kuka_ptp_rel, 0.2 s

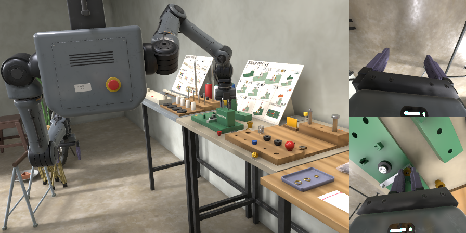R joints 120 12 121 110 46 16 -19, 317 -568 851, -1 1 -100, -20 -98 0, 20. L joints 7 0 -4 95 3 -102 2, 469 222 673, 0 0 -100, 0 100 0, 94. Torso joints 329. Base. Camera -1126 -71 1268, 95 -16 -26, -19 -98 -7

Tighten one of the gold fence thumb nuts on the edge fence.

R: PTP_REL {A1 2.53, A2 1.42, A3 2.05, A4 0.35, A5 -3.78, A6 1.16, A7 21.12}
R: GRIP(0.0)
